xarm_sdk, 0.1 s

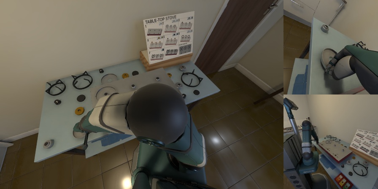R 102 521 29, 0 -4 -100, 11 99 -4, 0, tips 16 44 122, 18 55 124, 4 55 124. Base. Camera 9 183 658, 54 8 -84, 14 -99 0
arm.set_servo_cartesian([102.3, 520.6, 29.3, -177.9, -0.1, 173.6])
arm.set_gripper_position(0)
arm.move_thumb(15.6, 44.3, 121.5)
arm.move_index(18.2, 55.3, 123.9)
arm.move_middle(4.4, 54.9, 124.1)
base.move(0.0, 0.0, 0.0)

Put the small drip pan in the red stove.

arm.set_servo_cartesian([101.7, 521.3, 41.6, -171.5, 0.1, 173.6])
arm.move_thumb(18.3, 64.4, 111.5)
arm.move_index(19.5, 39.4, 117.0)
arm.move_middle(4.7, 48.0, 120.8)
